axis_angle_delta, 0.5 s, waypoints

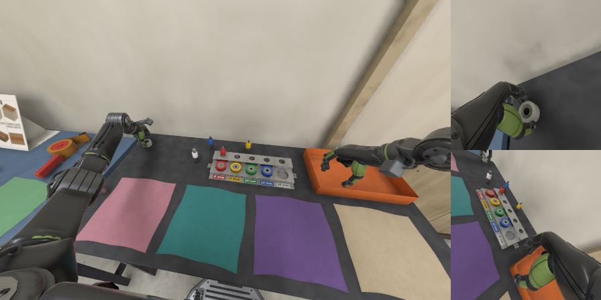R 441 -285 1018, 0 0 -100, 84 55 0, 52, tips 15 13 125, 24 80 126, 6 81 126, -10 40 66, -21 39 59. L 643 519 879, -1 -1 -100, -94 -33 1, 39, tips 15 -20 124, 25 -74 125, 7 -75 125, -10 -40 59, -21 -40 54. Base. Head 9 43. Camera 105 13 1398, 72 11 -69, 15 -99 0

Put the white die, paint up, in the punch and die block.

right thumb: 0.0 -0.1 0.0; index: 0.0 0.0 0.0; middle: 0.0 0.0 0.0; ring: 0.0 0.0 0.0; little: -0.1 0.0 0.0
left position: -0.8 -1.1 5.0; gripper: 2.4; thumb: 0.2 -2.6 -0.7; index: -0.2 1.3 -0.3; middle: 0.0 1.4 -0.4; ring: -0.1 -0.2 -0.3; little: 0.0 -0.2 -0.4
base: 0.0 0.0 0.0
